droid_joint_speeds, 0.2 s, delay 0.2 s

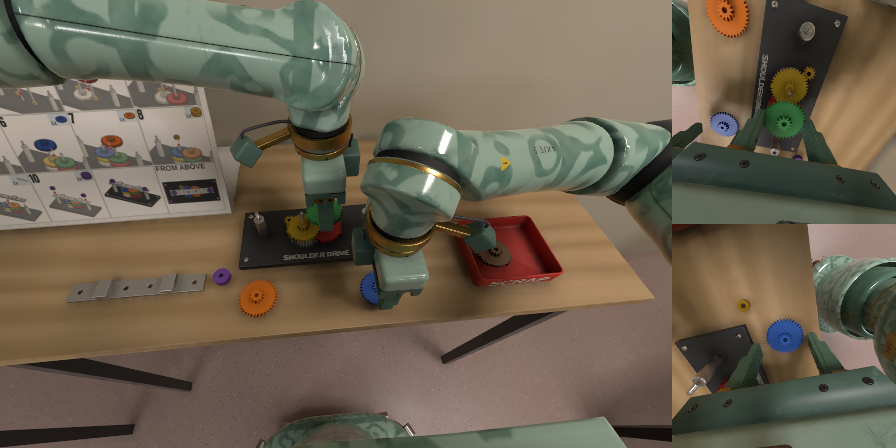R joints 92 29 -81 134 -140 124 150, 356 -85 36, 0 0 -100, -100 0 0, 63. L joints 121 11 -102 100 131 -93 26, 459 -11 79, 1 0 -100, 100 1 1, 52. Torso joints 202. Base. Camera 200 -6 404, 57 -5 -82, -9 -100 0

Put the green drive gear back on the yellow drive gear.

[0.00, 0.00, 0.00, 0.00, 0.00, 0.00, 0.00, 0.43, -0.03, 0.00, -0.01, 0.01, -0.05, 0.03, 0.01, 0.61, 0.000, 0.000, 0.000, 0.00]
